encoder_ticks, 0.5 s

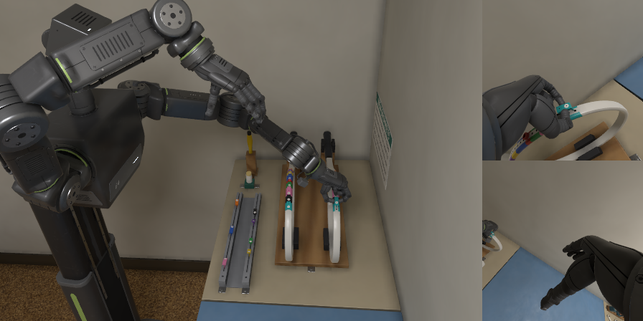R joints 161 31 -125 90 -60 76 -134, 484 -144 722, 0 0 -100, 100 0 0, 81, tips 13 -10 103, 18 89 104, 3 90 105, -11 90 102, -24 88 86. L joints 70 31 -80 75 37 -60 62, 680 161 270, 10 0 -100, -99 -12 -10, 2, tips 15 -28 90, 16 -47 92, 6 -38 53, -9 -36 47, -18 -35 43. Torso joints 891. Base. Camera 683 -836 1097, -23 80 -56, 97 22 -8
3880,2396,622,3072,1363,2910,528,81,13,-10,103,18,89,104,3,90,105,-11,90,102,-24,88,86,2845,2398,1137,2903,2469,1366,2757,2,15,-28,90,16,-47,92,6,-38,53,-9,-36,47,-18,-35,43,891,0,0,2048

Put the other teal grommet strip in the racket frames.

3880,2396,622,3072,1363,2910,529,81,13,-10,103,18,89,104,3,90,105,-11,90,102,-24,88,86,2831,2391,1134,2889,2455,1382,2763,0,16,-34,88,17,-41,89,6,-38,53,-9,-35,47,-18,-35,43,891,0,0,2048
